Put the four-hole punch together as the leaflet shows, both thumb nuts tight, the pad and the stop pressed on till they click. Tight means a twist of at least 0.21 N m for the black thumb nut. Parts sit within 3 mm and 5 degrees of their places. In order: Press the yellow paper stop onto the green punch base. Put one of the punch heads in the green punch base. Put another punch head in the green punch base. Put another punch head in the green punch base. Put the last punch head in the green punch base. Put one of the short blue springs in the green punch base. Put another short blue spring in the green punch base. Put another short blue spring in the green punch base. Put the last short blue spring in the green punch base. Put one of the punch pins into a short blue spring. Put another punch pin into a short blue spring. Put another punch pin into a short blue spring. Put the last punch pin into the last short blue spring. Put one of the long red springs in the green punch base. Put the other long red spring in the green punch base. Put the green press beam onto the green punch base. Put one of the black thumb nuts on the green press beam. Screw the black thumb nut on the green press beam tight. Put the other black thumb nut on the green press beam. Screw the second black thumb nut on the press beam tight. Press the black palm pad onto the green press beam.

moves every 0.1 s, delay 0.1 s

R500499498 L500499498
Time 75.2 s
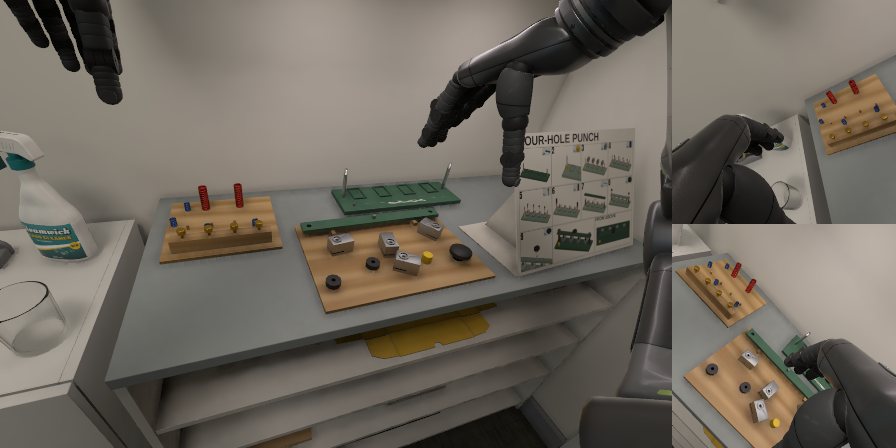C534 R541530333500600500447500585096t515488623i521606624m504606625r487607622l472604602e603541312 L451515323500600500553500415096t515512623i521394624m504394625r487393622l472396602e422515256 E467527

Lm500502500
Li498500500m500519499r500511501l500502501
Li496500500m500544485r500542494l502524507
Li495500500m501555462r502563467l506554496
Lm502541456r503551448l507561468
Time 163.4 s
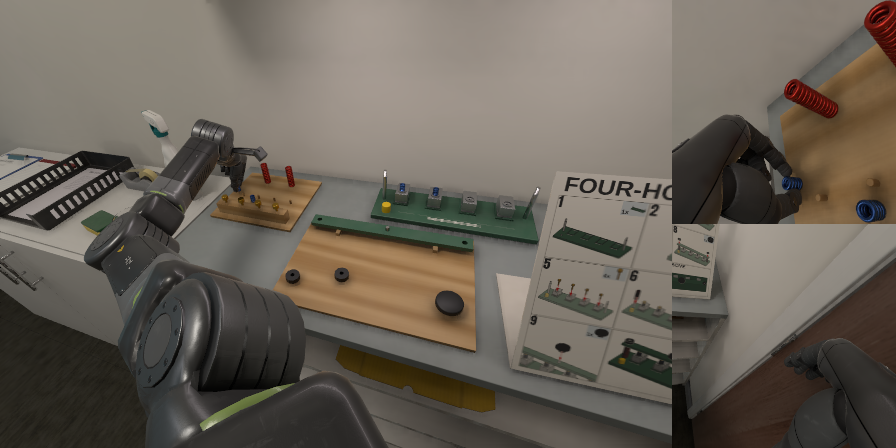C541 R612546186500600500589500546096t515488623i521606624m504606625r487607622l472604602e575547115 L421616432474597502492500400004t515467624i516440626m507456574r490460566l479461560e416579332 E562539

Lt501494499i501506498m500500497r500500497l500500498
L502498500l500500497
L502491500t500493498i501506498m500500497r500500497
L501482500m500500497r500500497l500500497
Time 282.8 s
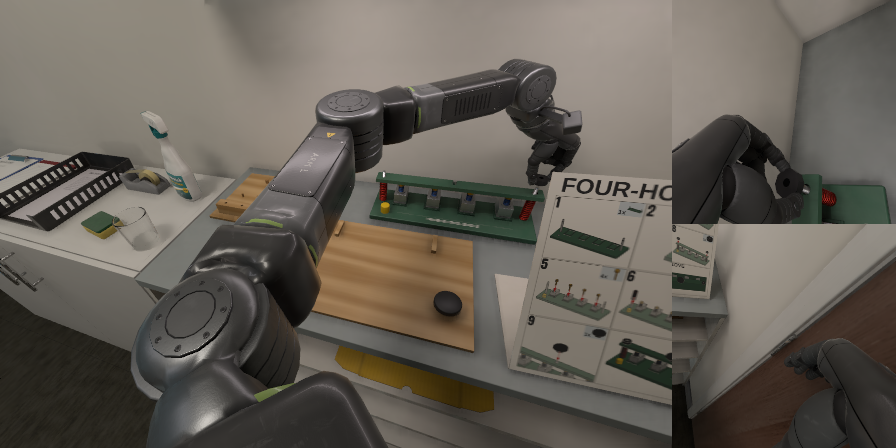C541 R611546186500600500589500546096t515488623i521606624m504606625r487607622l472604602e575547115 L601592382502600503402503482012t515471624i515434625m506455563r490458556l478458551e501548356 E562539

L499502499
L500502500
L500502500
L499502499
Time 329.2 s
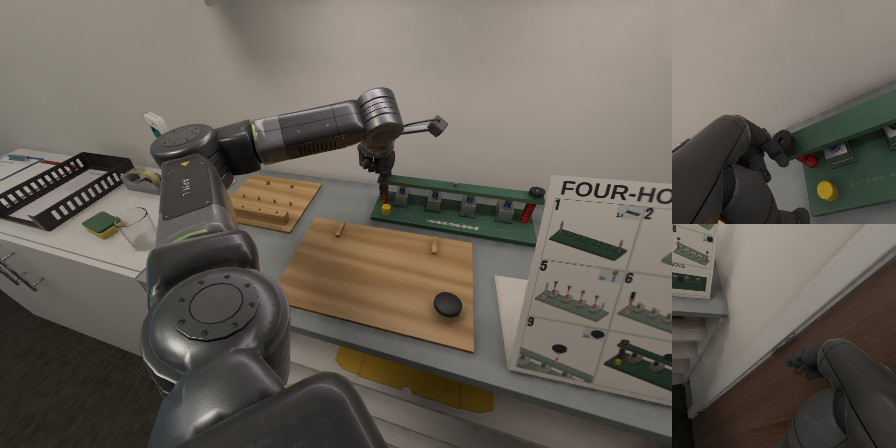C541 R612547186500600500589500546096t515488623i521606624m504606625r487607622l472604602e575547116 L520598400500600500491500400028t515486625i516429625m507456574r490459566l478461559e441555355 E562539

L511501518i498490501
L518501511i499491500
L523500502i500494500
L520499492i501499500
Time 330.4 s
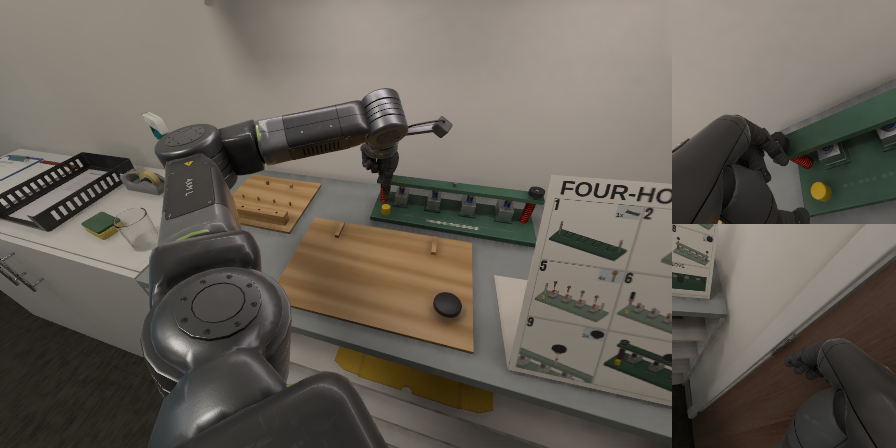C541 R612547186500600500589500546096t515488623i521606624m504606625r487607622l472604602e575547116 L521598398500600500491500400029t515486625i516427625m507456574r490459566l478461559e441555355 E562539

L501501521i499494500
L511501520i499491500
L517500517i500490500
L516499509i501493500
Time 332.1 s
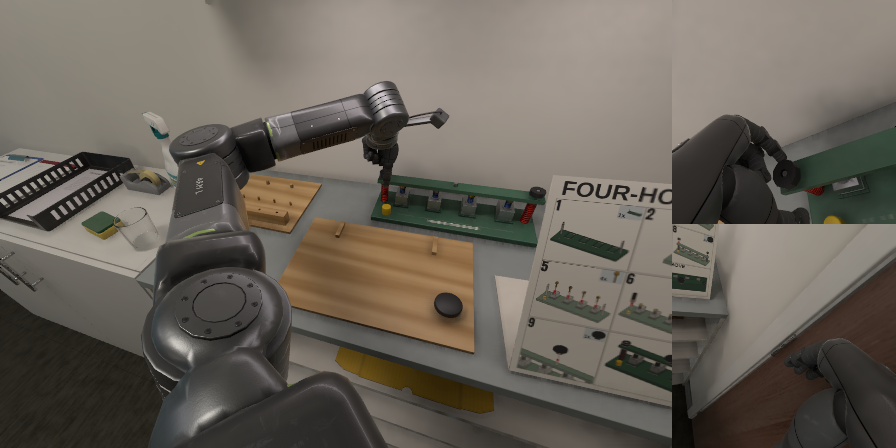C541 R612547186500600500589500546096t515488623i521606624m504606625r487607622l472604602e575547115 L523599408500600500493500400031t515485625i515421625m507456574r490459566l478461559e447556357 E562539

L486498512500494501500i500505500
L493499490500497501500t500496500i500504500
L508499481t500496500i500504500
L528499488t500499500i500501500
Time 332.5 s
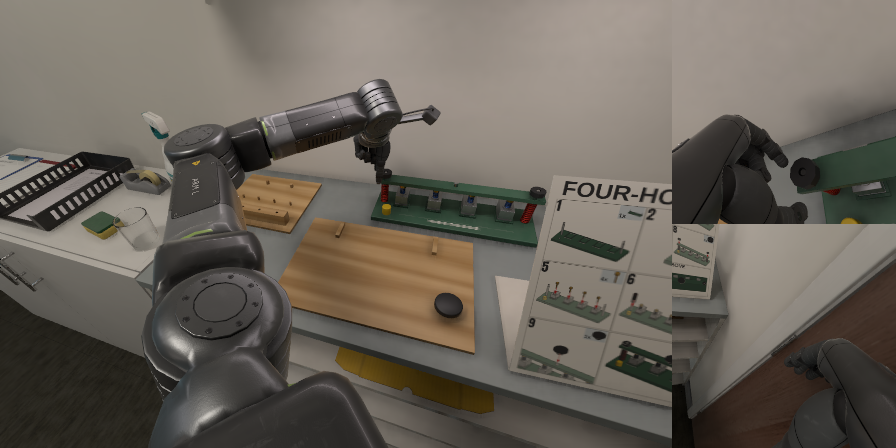C541 R612547186500600500589500546096t515488623i521606624m504606625r487607622l472604602e575547115 L521598407500600500499500400022t515479625i515427625m507456574r490459566l478461559e446556356 E562539

L532500503t500496499i500504499r500500499
L520500517t500491498i502513498m500500497r500500497l501500498
L496499521t501486497i502516497
L473499511t501488498m500500497r500500497l501500497
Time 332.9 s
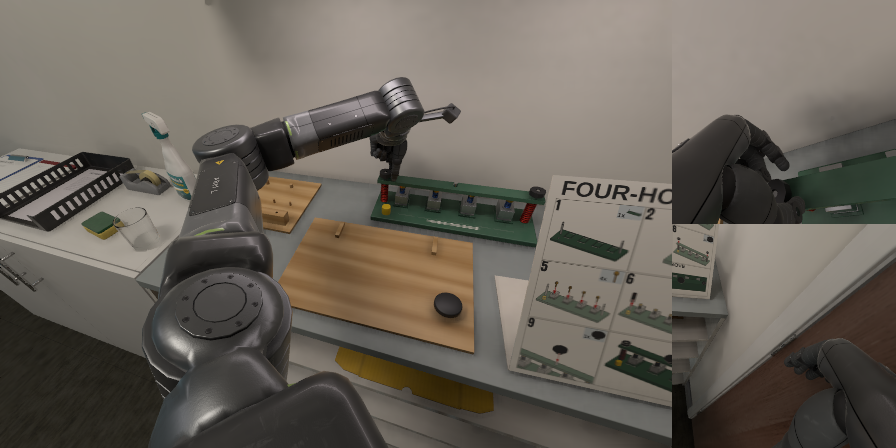C541 R612547186500600500589500546096t515488623i521606624m504606625r487607622l472604602e574547115 L528598412499600499498499400012t517473623i516436624m507456571r490459564l479461558e453558359 E562539

L467499497t498504501i499494502m500500502r500500502l500500502
L476499483t493505502r500500502l500500502
L496500482t488503501
L524500489t494501500m499500502r500500501l500500501
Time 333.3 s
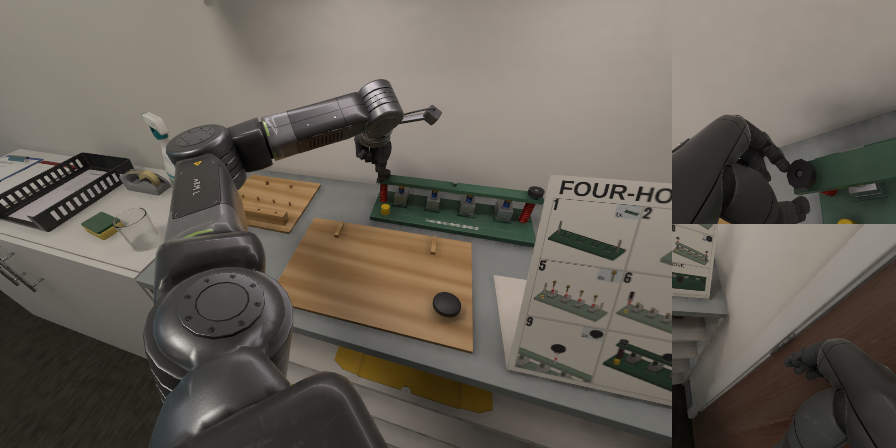C541 R612547186500600500589500546096t515488623i521606624m504606625r487607622l472604602e575547115 L520598408500600500499500400019t518478625i515431625m507456573r490460565l479461559e446556357 E562539

L532500504t497499499
L522500517
L498500520i501504499
L473499510
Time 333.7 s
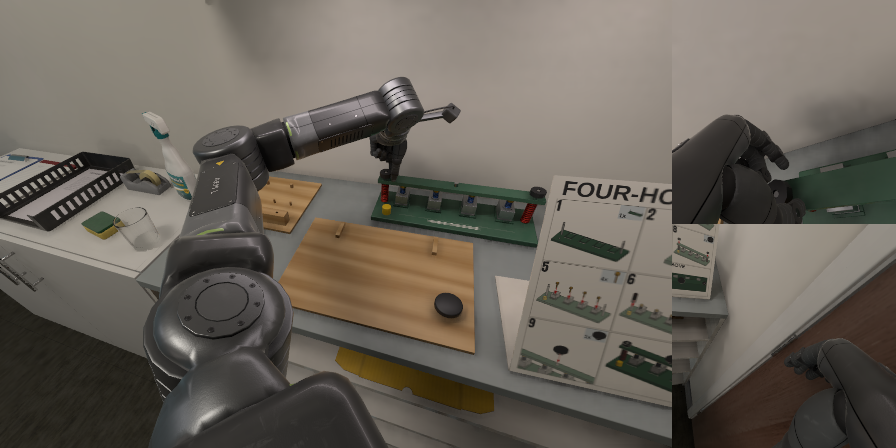C541 R612547186500600500589500546096t515488623i521606624m504606625r487607622l472604602e574547115 L528598411499600499498499400019t515477624i515429626m506457574r490460566l479461560e454558359 E562539

L468499495i500501500
L477499482t494495499
L503500480t496494499
L527500489t499498500
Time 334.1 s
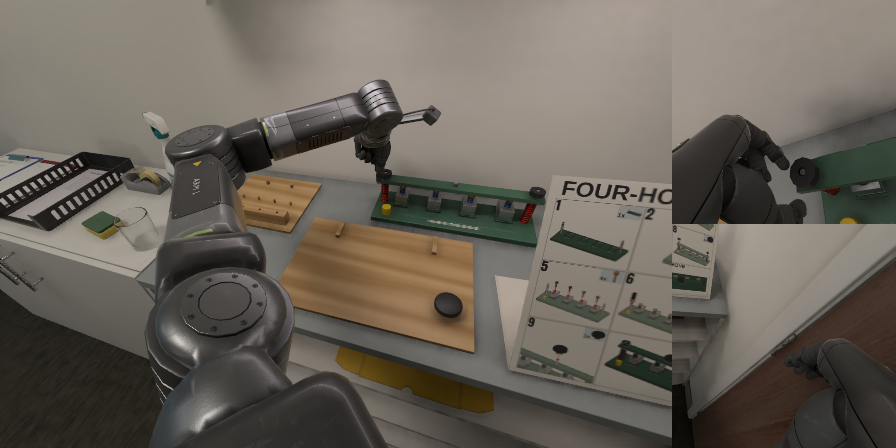C541 R612547186500600500589500546096t515488623i521606624m504606625r487607622l472604602e575547115 L520598408500600500499500400019t515477624i515429625m506457574r490460566l479461560e446556356 E562539

L532500504
L522500517t501501500e523502507
L497499520
L473498511
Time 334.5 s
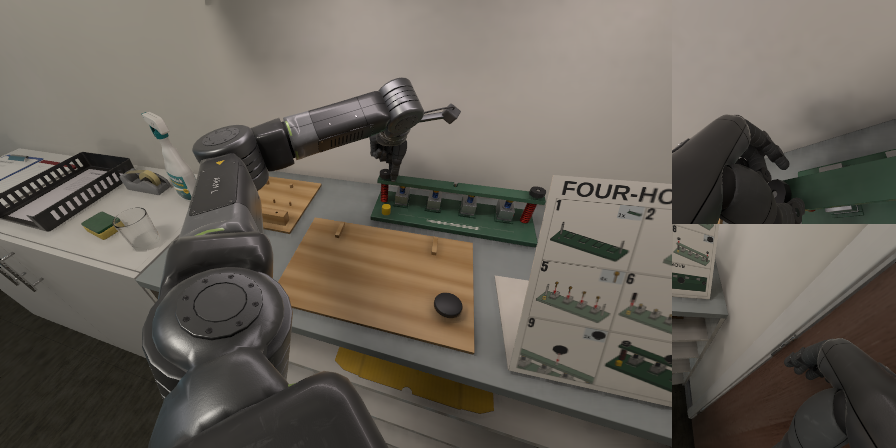C541 R612547186500600500589500546096t515488623i521606624m504606625r487607622l472604602e574547115 L527599412499600499498499400019t516477624i515429626m506456574r490460566l479461560e453558359 E562539

L468498496t499499500
L478499482t494495500
L503500480t495493500
L527500489t499498500
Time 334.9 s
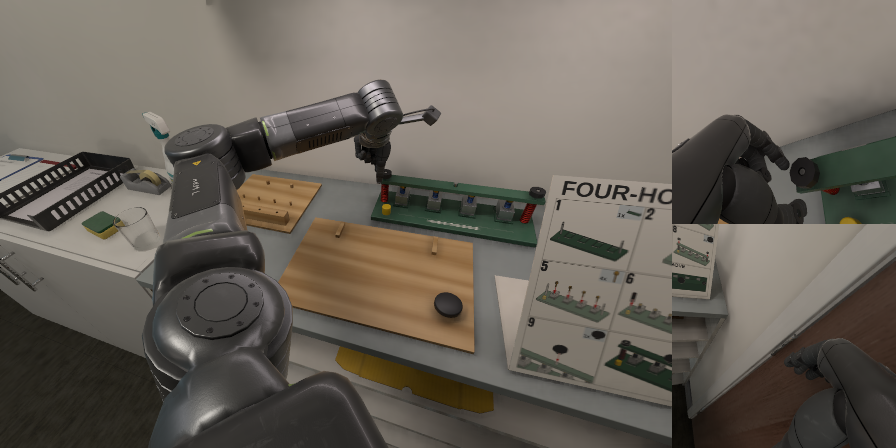C541 R612547186500600500589500546096t515488623i521606624m504606625r487607622l472604602e575547115 L520598408500600500499500400019t516477624i515429626m506456574r490460566l479461560e446556356 E562539

L532500503
L522500517t501501500
L497499520i500505499
L473498511i500501500
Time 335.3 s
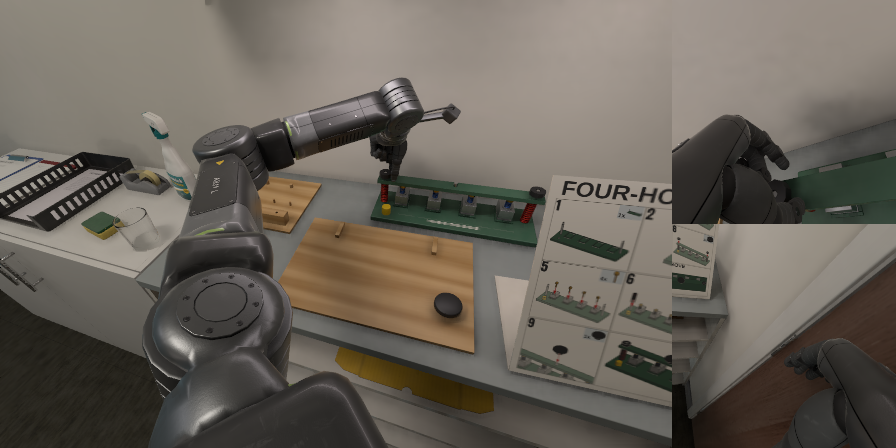C541 R612547186500600500589500546096t515488623i521606624m504606625r487607622l472604602e574547115 L529599411499600499498499400018t515476624i515429626m506456574r490460566l479461560e454558359 E562539

L468498496
L477499482
L502500480t494493499
L527500488t499498500
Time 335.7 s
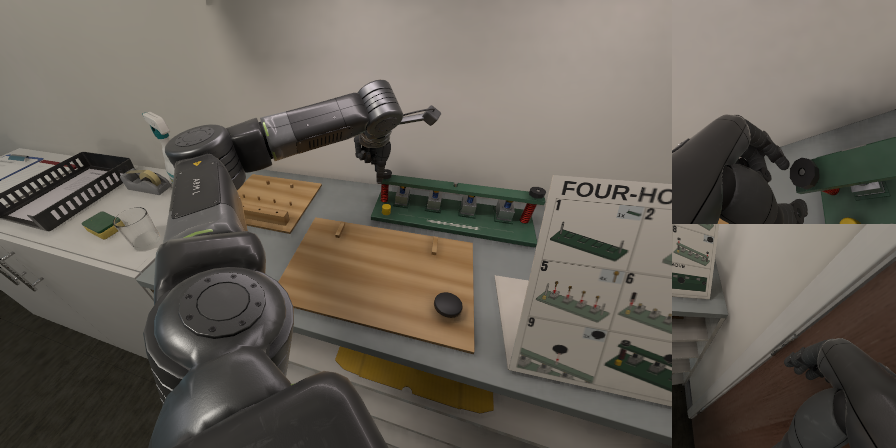C541 R612547186500600500589500546096t515488623i521606624m504606625r487607622l472604602e575547115 L520598408500600500499500400020t516478625i515429626m506456574r490460566l479461560e446556356 E562539

L532500504
L521500518i501506499
L497499520
L473498510
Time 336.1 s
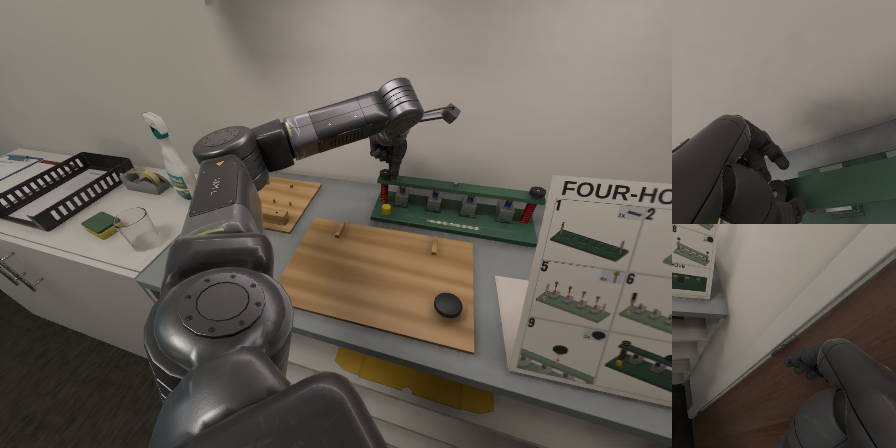C541 R612547186500600500589500546096t515488623i521606624m504606625r487607622l472604602e574547115 L528599411499600499498499400018t515476625i515429625m506456574r490460566l479461560e454558359 E562539

L468499496
L478499483
L502500480t494494498
L526500488t499499499
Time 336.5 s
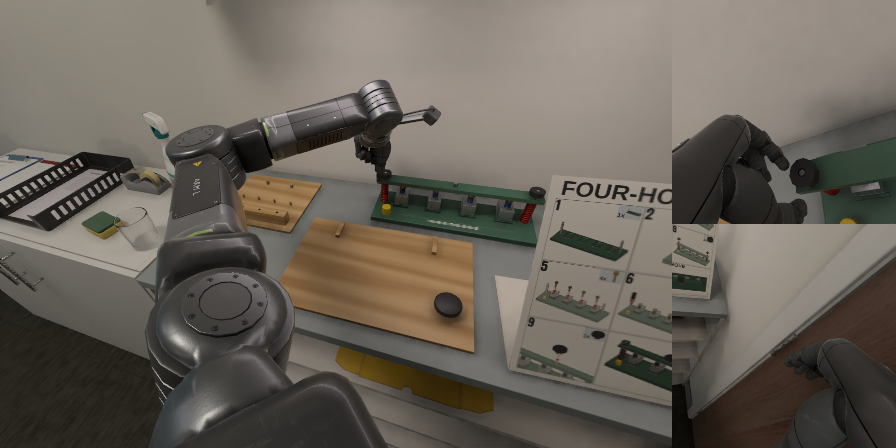C541 R612547186500600500589500546096t515488623i521606624m504606625r487607622l472604602e576547115 L521598407500600500499500400018t515477625i515430625m506456574r490460566l479461560e447557357 E562539

L532500504
L524500517e523502507
L502499517500497500500
L485497501500491499500i500501500
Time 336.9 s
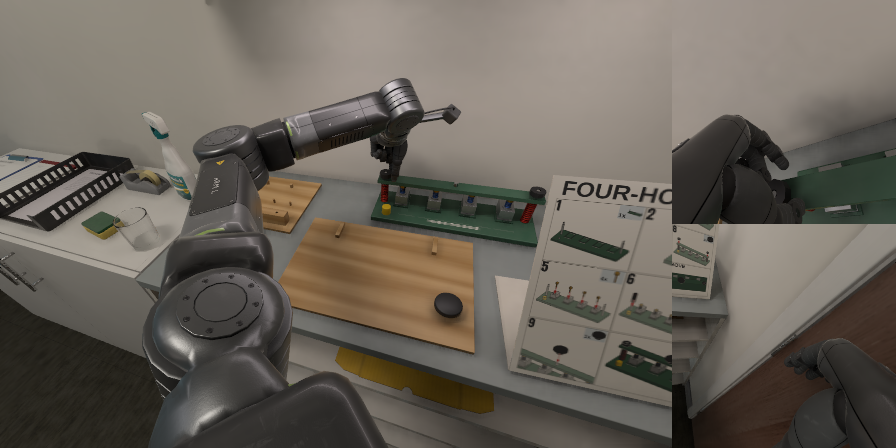C541 R612547186500600500589500546096t515488623i521606624m504606625r487607622l472604602e574547115 L528599412500600499500499400019t515477624i515429625m506457574r490460566l479461560e454558359 E562539

L482499491501490500500
L489499494
L498499499500499500500
hold
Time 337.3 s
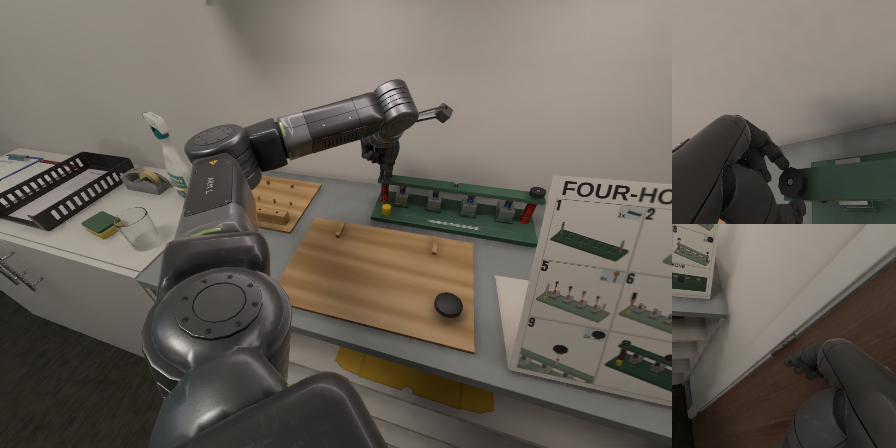C541 R612547186500600500589500546096t515488623i521606624m504606625r487607622l472604602e575547115 L524598410500600500509500400019t515477624i515429625m506457574r490460566l479461560e452557358 E562539

hold
hold
L500499499
hold
L500499499
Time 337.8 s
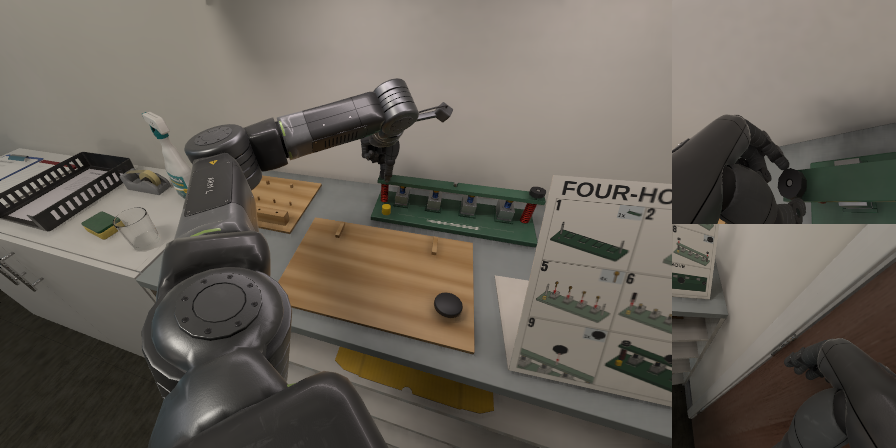C541 R612547186500600500589500546096t515488623i521606624m504606625r487607622l472604602e575547115 L524598410500600500509500400019t515477624i515429625m506457574r490460566l479461560e452557358 E562539

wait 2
Lt500498500i500502500
Lt500496500i500505500
hold
Lt500496500i500505500
Lt500501500i500501500
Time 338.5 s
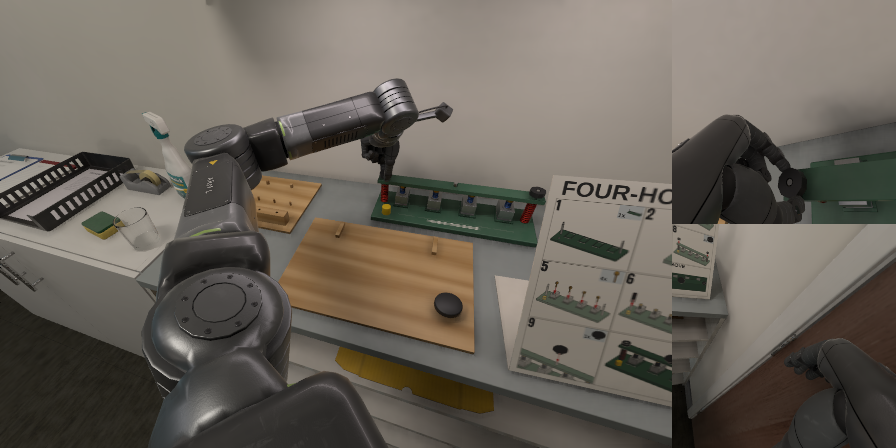C541 R612547186500600500589500546096t515488623i521606624m504606625r487607622l472604602e575547115 L524598410500600500509500400014t515474624i515433626m506457574r490460566l478461559e452557358 E562539

Lt501494499i501508498m500500499r500500499l500500499
Lt501486497i502514496m500500497r500500497l501500497
Lt501482495i502518494
L501499499500501500500m500500497r500500497
L501499499500507500500t502482495i502518495m500500497r500500497l501500498
L500499499500514500500m500500497l501500498
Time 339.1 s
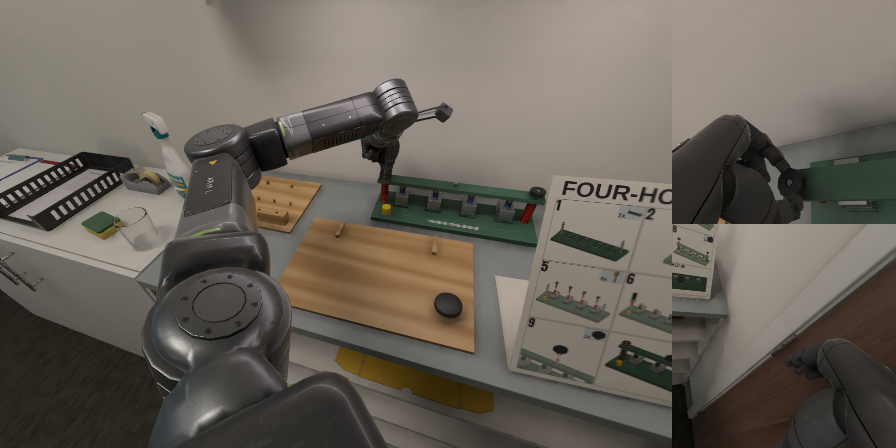C541 R612547186500600500589500546096t515488623i521606624m504606625r487607622l472604602e575547115 L524599409500600500507500400012t514472624i515434625m506456571r490460563l479461557e451557358 E562539

L500499500500516500500i503518494m500500497r500500497l500500498
L501499500500517500500t501486496i503516495m500500497r500500497l500500498
L501499500500517500500t498491498i502510497m500500497l500500498
L501499500500517500500t497489497i502511497m500500497r500499497l500499498
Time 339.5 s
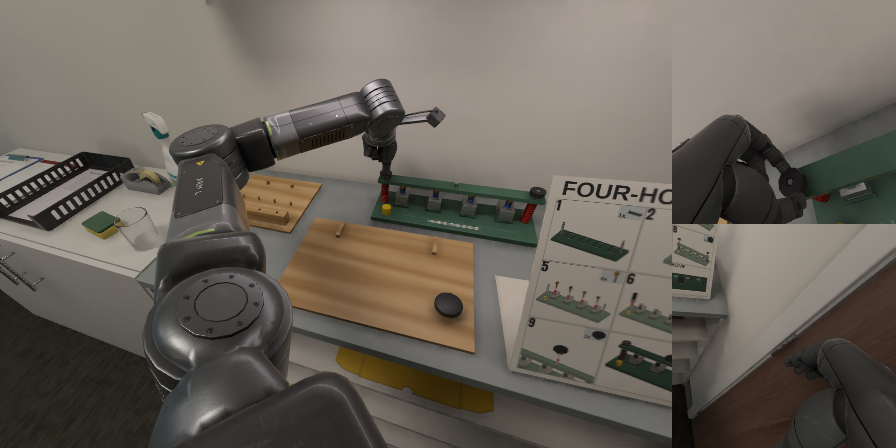C541 R612547186500600500589500546096t515488623i521606624m504606625r487607622l472604602e575547115 L524598410499600500479500402012t519472624i515435625m506456567r490460559l479461554e446556356 E562539

L501499500500517500500t496487496i502513496m500500497l500499498
L500499500500517500500t496485496i503515496
L500499500500517499500t496484495i503517495m500499498r500499499l500499499
L500499500500517499500t495483495i503518494
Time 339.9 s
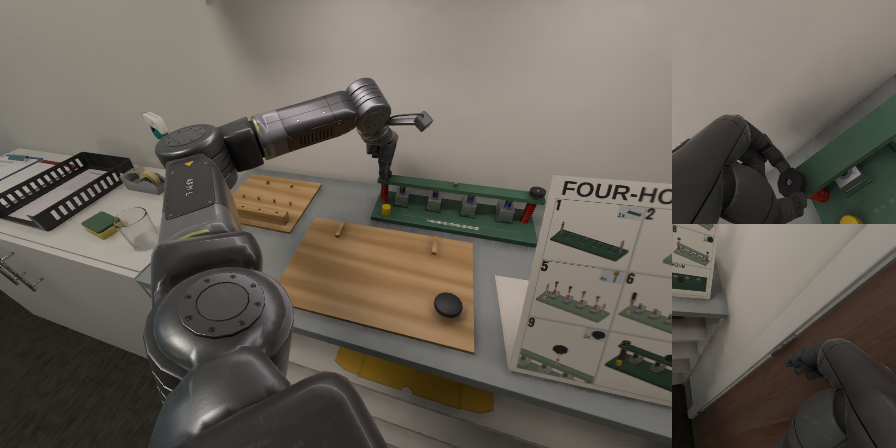C541 R612547186500600500589500546096t515488623i521606624m504606625r487607622l472604602e575547115 L524598410499600500458500409011t519472624i515435625m506456564r490459557l479460552e443555355 E562539

L500499500500517500500r499499499l500499499
L501499500500516500500r499499499
L501499500500512500500
L501499500500509500500
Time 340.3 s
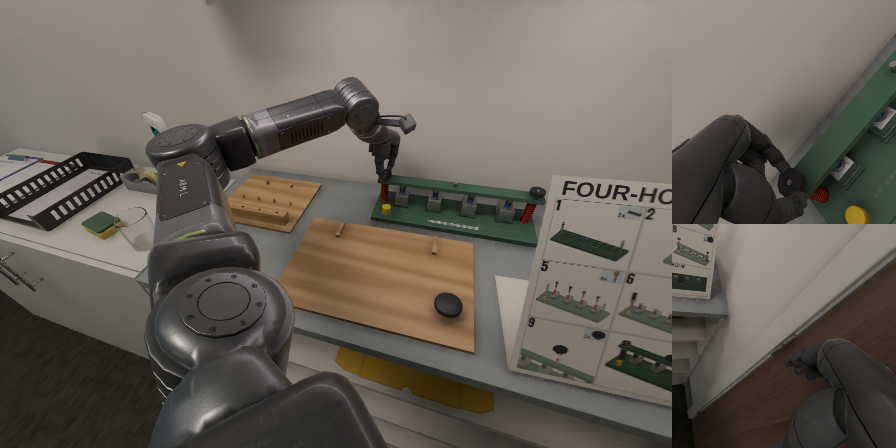C541 R612547186500600500589500546096t515488623i521606624m504606625r487607622l472604602e575547115 L524598410500600500438500421012t519472624i515435625m506455563r490458556l478458551e440555354 E562539

L501499500500507500500
L500499500500506500500t493483495r500499500
L500499500500506500500
L501499500500506500500
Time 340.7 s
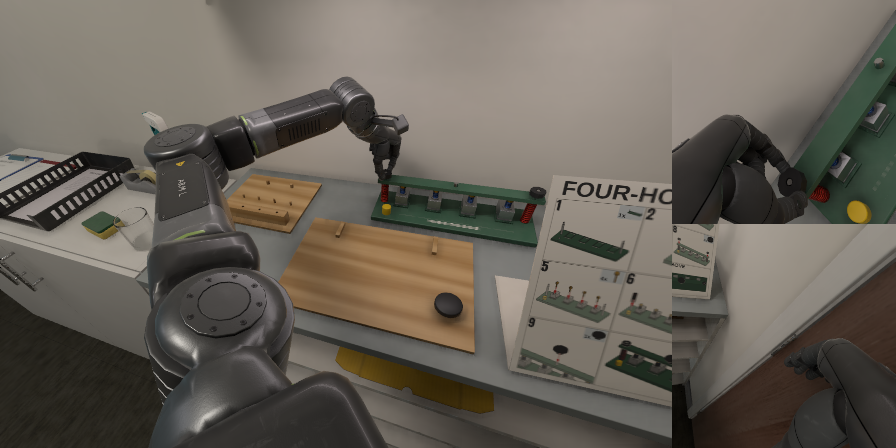C541 R612547186500600500589500546096t515488623i521606624m504606625r487607622l472604602e575547115 L524598410500600500430500429012t519472624i515435625m506455563r490457556l478458551e440554354 E562539

L501499500500506500500t491483495
L501499500500507500500
L501499500500507500500
L501499500500506500500
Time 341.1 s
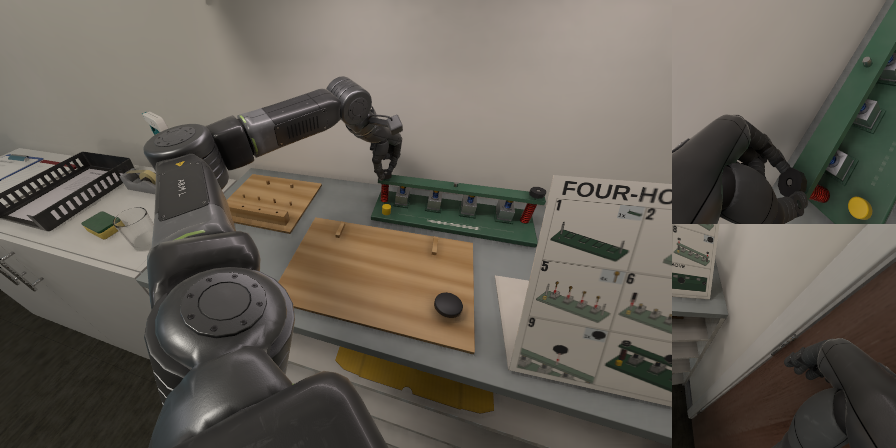C541 R612547186500600500589500546096t515488623i521606624m504606625r487607622l472604602e575547115 L524598410499600500425500434012t519472624i515435625m506455563r490457556l478458551e440554354 E562539

L501500500500506500500
L501499500500507500500t490483494i504519494
L501499500500507500500
L501500500500506500500
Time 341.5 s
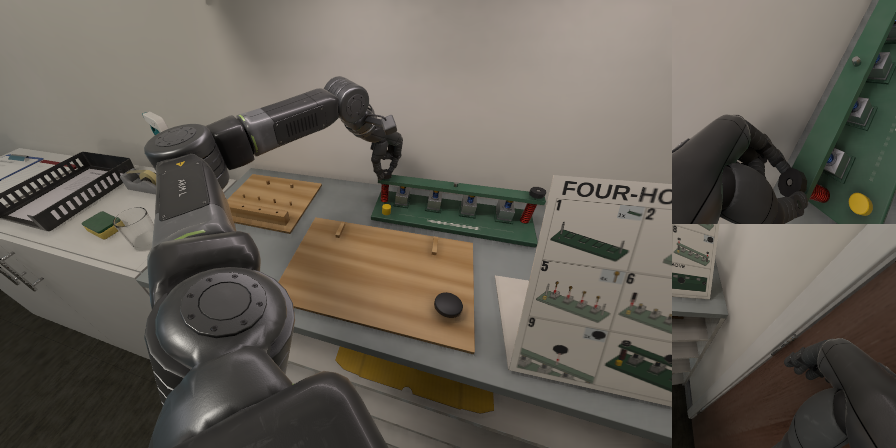C541 R612547186500600500589500546096t515488623i521606624m504606625r487607622l472604602e575547115 L524598410499600500419500441012t519472624i515435625m506455563r490457556l478458551e440555354 E562539

L501499499500506500500
L501499499500507500500
L501500499499507500500
L501499500499507500500
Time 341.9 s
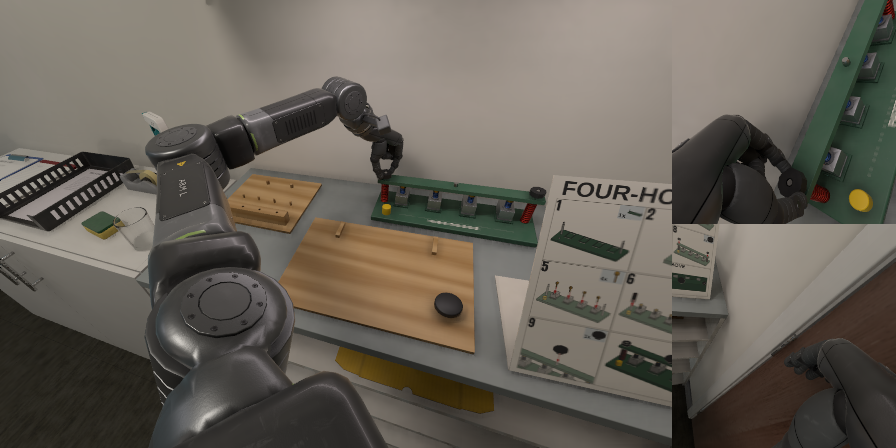C541 R612547186500600500589500546096t515488623i521606624m504606625r487607622l472604602e575547115 L525598410500600500414500449012t519473624i516435625m506455563r490457556l478458551e440555354 E562539

L501499500500507500500
L501499499500506500500
L501499500500498500500
hold
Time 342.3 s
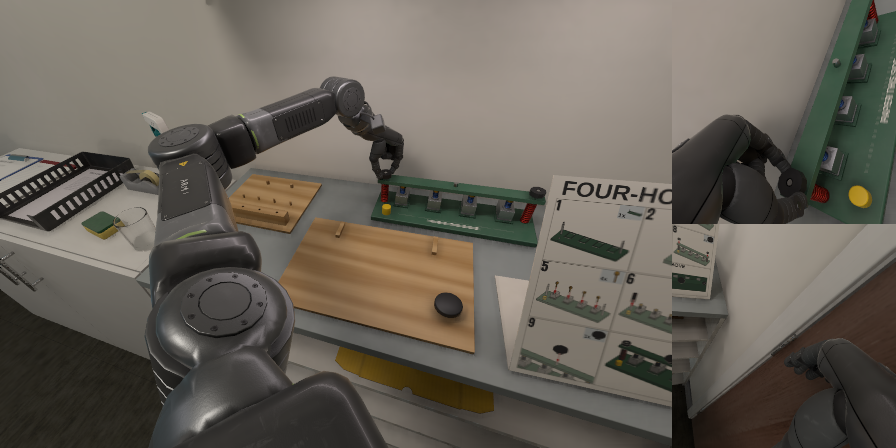C541 R612547186500600500589500546096t515488623i521606624m504606625r487607622l472604602e575547115 L525598410500600500412500453013t519473624i516435625m506455563r490457556l478458551e441555354 E562539

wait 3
Lt494489497i501511497
L500498500t499498500i500502500
Lt500501500i500499500
Lt500502500i501499500
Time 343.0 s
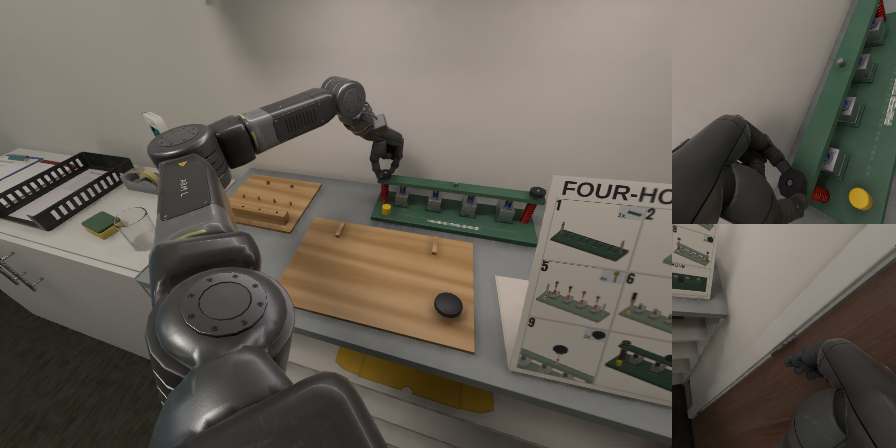C541 R612547186500600500589500546096t515488623i521606624m504606625r487607622l472604602e575547115 L524598410500600500413500450015t519474625i515434626m506455563r490457556l478458551e440555354 E562539

Lt499502500i501498500
L501499499t499502500i500498500
Lt498506500i500493500m500501503r500502502l500501502
Lt497505500i499494500m500501507r500501504l500501503
Lt497503500m500502507r500503504l501502506
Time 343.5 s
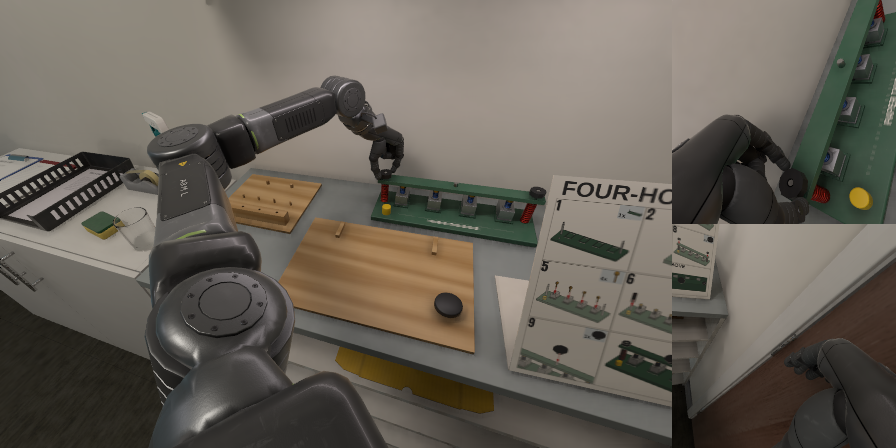C541 R612547186500600500589500546096t515488623i521606624m504606625r487607622l472604602e575547115 L525598410500600500413500451023t517480625i516427626m506456566r490458558l478459552e441555354 E562539

Lm500500506r500501506l500500504
Lm500500505r500500504l500500502
Lr500500504l500500502
L501498500
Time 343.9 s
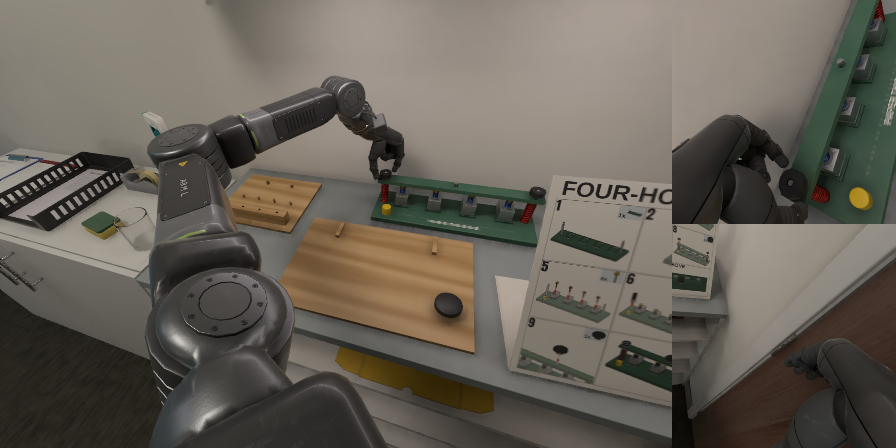C541 R612547186500600500589500546096t515488623i521606624m504606625r487607622l472604602e575547115 L525598410500600500413500451024t515481625i515426626m506457573r490459563l478460556e441555354 E562539

L500492500r500500502
L501486498t500502500i500498500l501500501
L502480489500501500500t500507500i500493500r500500501l501500501
L505478478500503500500t500511500i500489500m500500501
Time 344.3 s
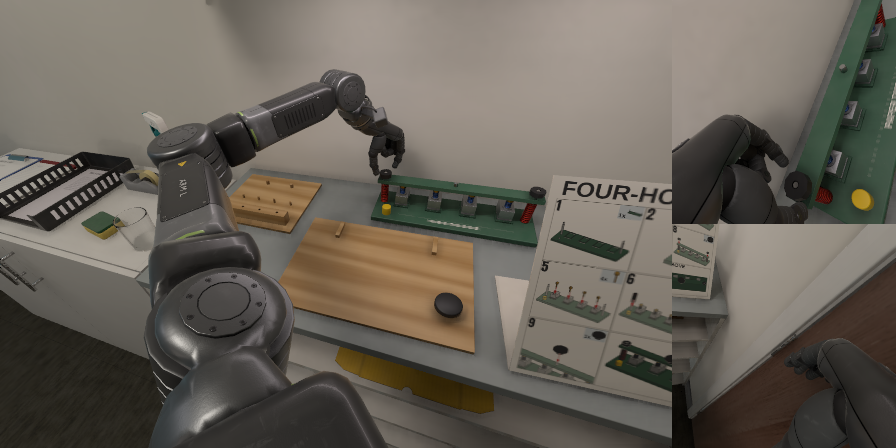C541 R612547186500600500589500546096t515488623i521606624m504606625r487607622l472604602e575547115 L525594409500600500413500451025t515481625i515425626m506457574r490459565l478460558e441555354 E562539

L508488465500508500500l500501501
L511502454500513500500
L512508449500516500500
L511509449499517500500
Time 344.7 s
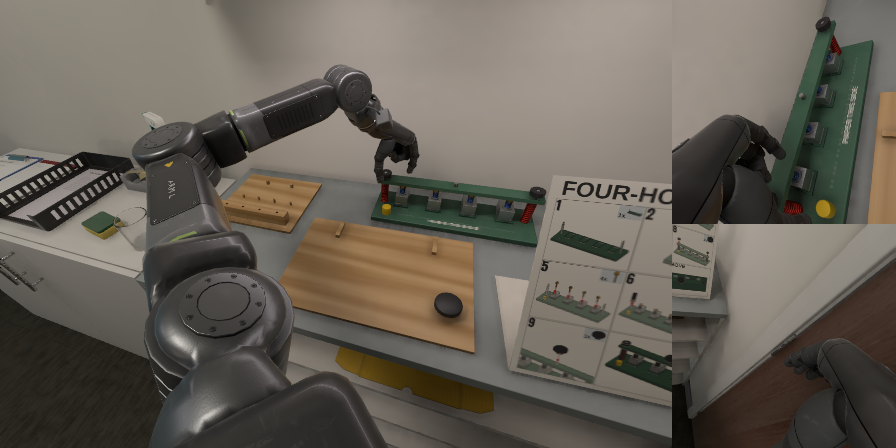C541 R612547186500600500589500546096t515488623i521606624m504606625r487607622l472604602e575547115 L528591393500600500407500464040t515491625i515415626m506457574r490460566l478461559e437553352 E562539

L512510448499517500500
L512510449500516500500
L512509449500516500500
L512509449499517500500
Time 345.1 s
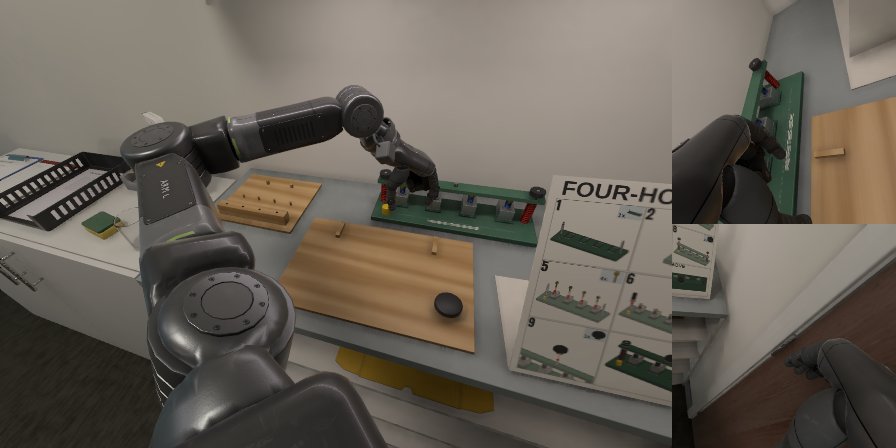C541 R612547186500600500589500546096t515488623i521606624m504606625r487607622l472604602e575547115 L533596370500600501401500488041t515492625i515415626m506457574r490460566l478461559e434552351 E562539

L512510449499517500500
L512510449499516500500
L511509450499516500500
L511509450500516500500
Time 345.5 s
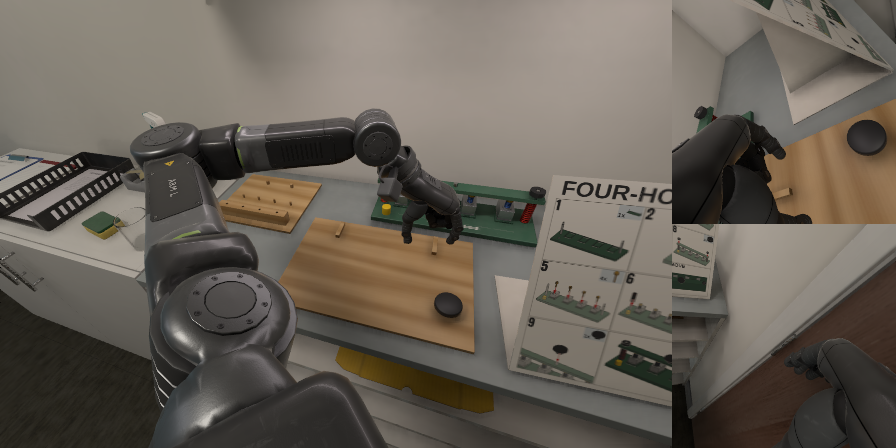C541 R612547186500600500589500546096t515488623i521606624m504606625r487607622l472604602e575547115 L538600345500600500401500516041t515492625i515415626m506457574r490460566l478461559e438554353 E562539

L511511452500515500500
L510513457499512500500
L507516472499507500500
L504516486
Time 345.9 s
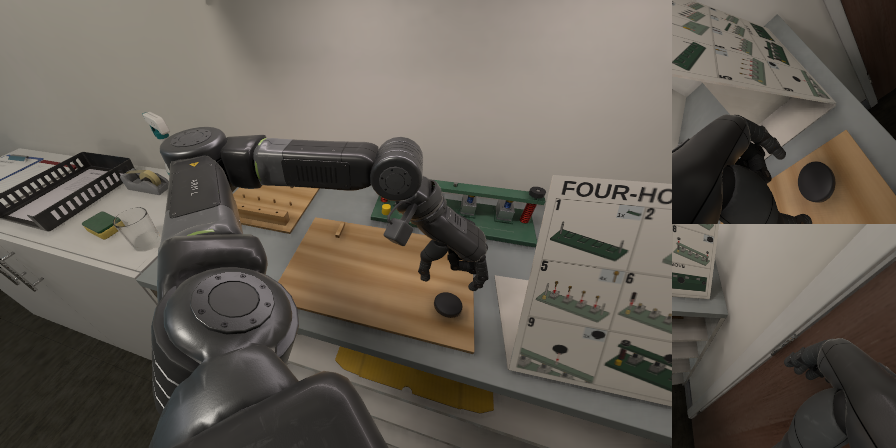C541 R612547186500600500589500546096t515488623i521606624m504606625r487607622l472604602e575547115 L542606328500600500406500533041t515492625i515415626m506457574r490460566l478461559e445557356 E562539

L501510495
L500503499
hold
hold
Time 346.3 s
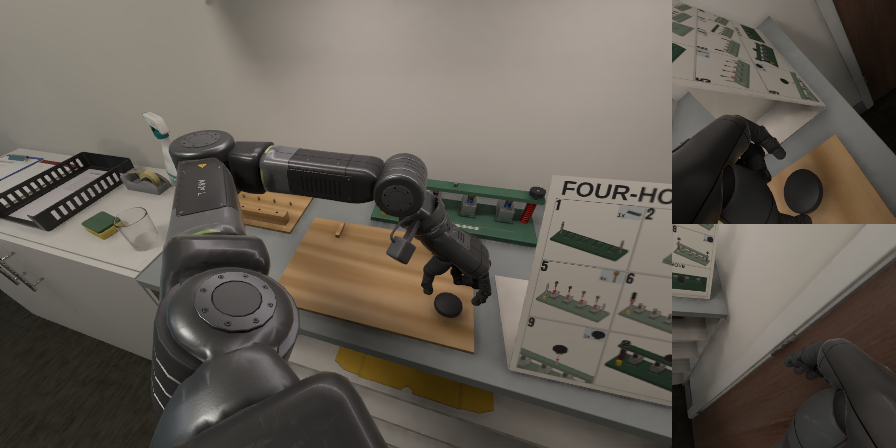C541 R612547186500600500589500546096t515488623i521606624m504606625r487607622l472604602e575547115 L542609326500600500406500533041t515492625i515415626m506457574r490460566l478461559e445558356 E562539

hold
hold
L501500502
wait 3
L500507501500501500500
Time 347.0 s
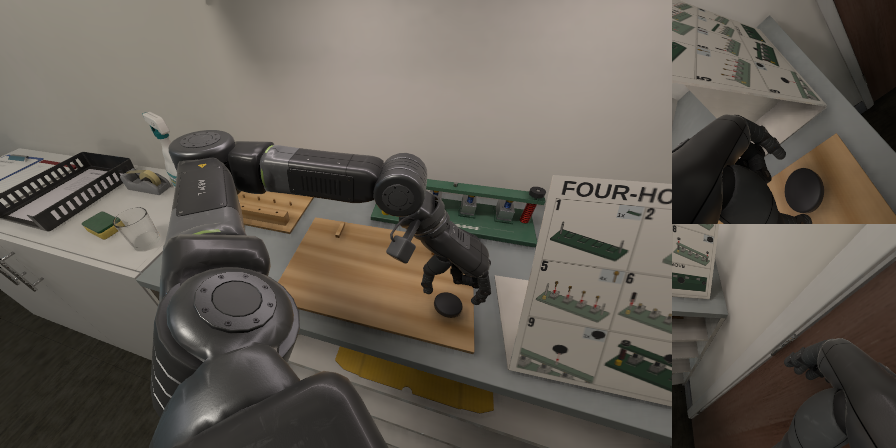C541 R612547186500600500589500546096t515488623i521606624m504606625r487607622l472604602e575547115 L542609327500600500406500533041t515492625i515415626m506457574r490460566l478461559e445558356 E562539

L500513501
L500514500
L500512500t500497500i500501500
L500509500t500492500i500506500
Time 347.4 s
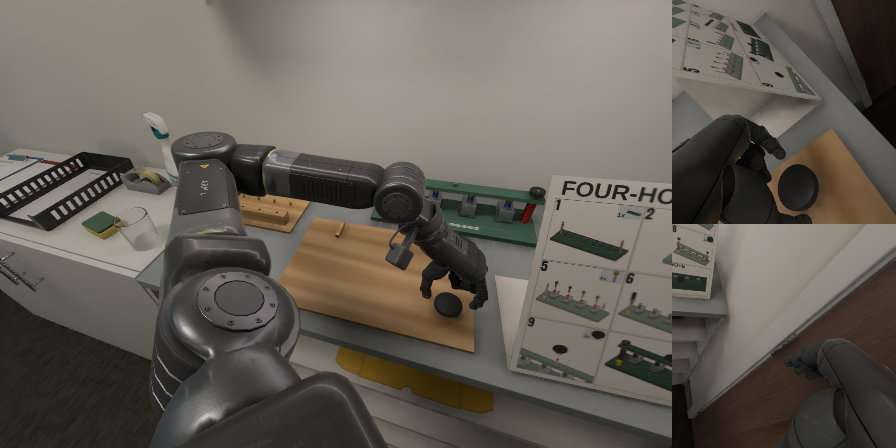C541 R612547186500600500589500546096t515488623i521606624m504606625r487607622l472604602e575547115 L542614327500600500406500534041t515492625i515415626m506457574r490460566l478461559e446559356 E562539

L501504500t500488500i500510500
Lt500490500i500510500
L500500500t500499499i500502499
Lt500494499i500507499m500500498r500500499l501499499
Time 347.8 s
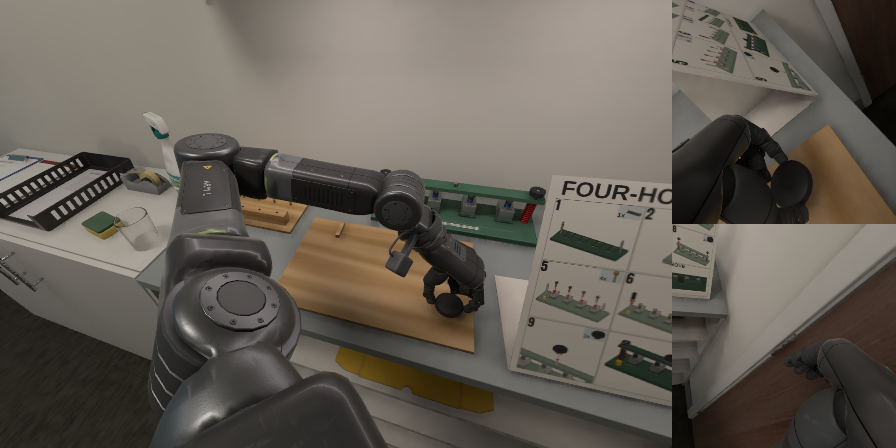C541 R612547186500600500589500546096t515488623i521606624m504606625r487607622l472604602e575547115 L542616327500600500406500534026t515482625i515423626m506457574r490460566l478461559e446559357 E562539

Lt501487497i501514497m500500497r500500497l501500497
Lt501483497i501516497m500500497l501499497
Li502515497m500500497r500500497
L500498501t501482497i502517497m500500497r500500497l501500498
